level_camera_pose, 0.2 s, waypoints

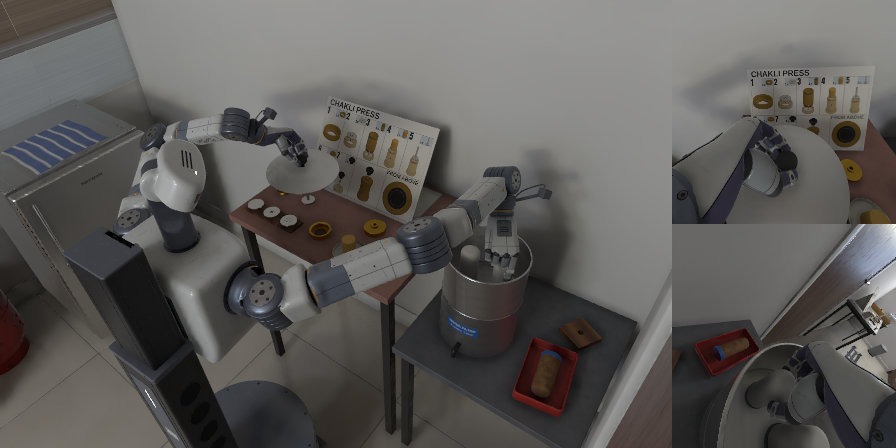R 346 931 881, 0 100 0, -10 0 -99, 29, tips 15 16 125, 15 76 126, 6 45 62, -10 42 56, -22 42 51. L -169 778 1216, 51 84 -19, -35 0 -94, 24, tips 16 -26 124, 21 -67 125, 4 -65 125, -12 -57 120, -28 -62 110. Base. Camera 1210, -6 65 76, 100 8 0
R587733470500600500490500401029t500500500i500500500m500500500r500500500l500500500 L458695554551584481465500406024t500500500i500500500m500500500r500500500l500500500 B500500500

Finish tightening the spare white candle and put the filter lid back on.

R587733470500600500517500401035t499495500i501505500m500499501l501499501 L458694554551584481465500406009t503475492i499517494m500508497r500499501
